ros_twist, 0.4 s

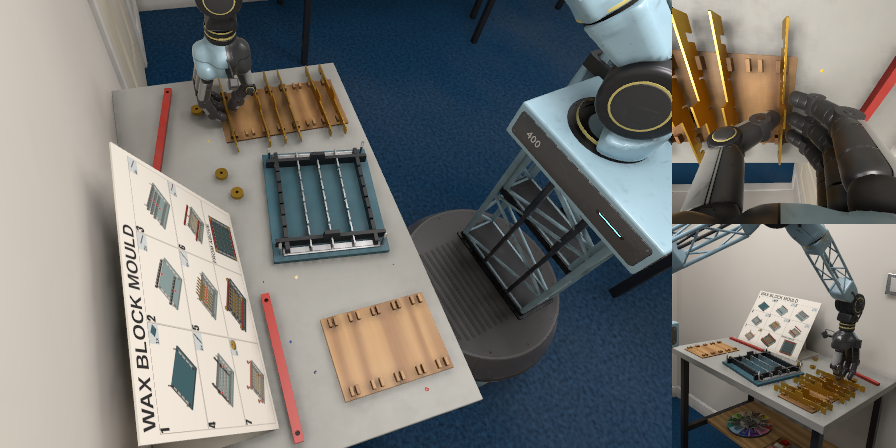R 633 -499 846, 4 -1 -100, 98 -17 4, 8, tips 0 -17 176, 30 14 178, 0 15 178, -30 14 178. Camera 836 243 1610, -32 -40 -86, -88 46 11

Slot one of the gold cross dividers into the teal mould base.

twist: {linear: {x: 0.000, y: 0.000, z: 0.000}, angular: {x: 0.00, y: 0.00, z: 0.00}}
gripper: {position: 0.000}
thumb: {thumb_x: 0.000, thumb_y: 0.011, thumb_z: -0.003}
index: {index_x: 0.000, index_y: 0.000, index_z: 0.000}
middle: {middle_x: 0.000, middle_y: -0.022, middle_z: -0.008}
ring: {ring_x: 0.000, ring_y: 0.000, ring_z: 0.000}
